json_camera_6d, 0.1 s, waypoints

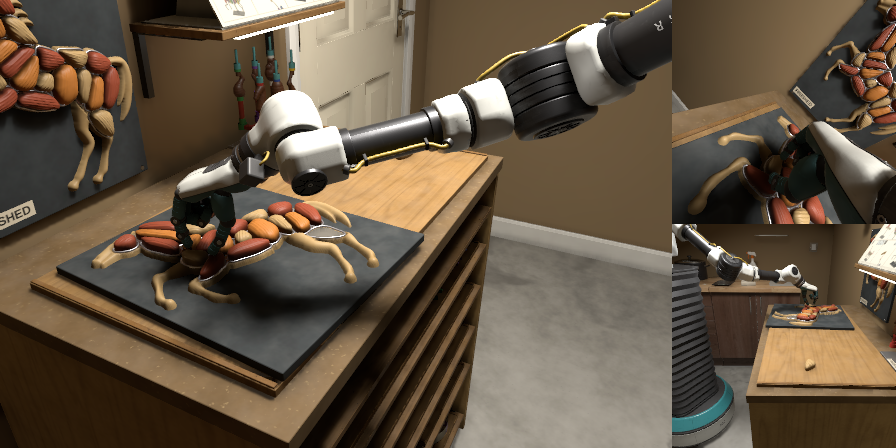R -192 26 802, -16 86 49, -97 -23 7, 12, tips 19 28 124, 15 67 125, 6 43 74, -10 40 66, -22 39 60. Base. Camera 471, -1 -88 -47
{"arm": {"position": [-0.192, 0.026, 0.802], "rotation": [-0.173, 0.465, -0.868, -0.971, -0.228, 0.071], "gripper": 0.012, "thumb": [0.019, 0.028, 0.124], "index": [0.015, 0.067, 0.125], "middle": [0.006, 0.043, 0.074], "ring": [-0.010, 0.040, 0.066], "little": [-0.022, 0.039, 0.060]}, "base": [0.000, 0.000, 0.000]}

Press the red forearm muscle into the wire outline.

{"arm": {"position": [-0.190, 0.028, 0.802], "rotation": [-0.174, 0.470, -0.865, -0.972, -0.225, 0.074], "gripper": 0.017, "thumb": [0.012, 0.023, 0.125], "index": [0.015, 0.067, 0.125], "middle": [0.006, 0.043, 0.074], "ring": [-0.010, 0.041, 0.066], "little": [-0.021, 0.039, 0.060]}, "base": [0.000, 0.000, 0.000]}
